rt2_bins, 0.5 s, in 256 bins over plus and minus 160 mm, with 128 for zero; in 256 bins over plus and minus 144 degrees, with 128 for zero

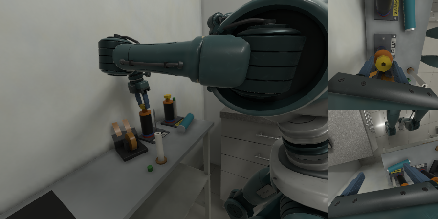R 304 -284 317, 0 0 -100, 0 100 0, 110. L 554 14 179, -2 -14 -99, -98 19 0, 50. Base. Camera 15 519 385, 60 -74 -31, -79 -60 -11

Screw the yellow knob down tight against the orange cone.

0 128 128 128 128 128 128 0 128 128 128 128 128 183 140 128 128 128
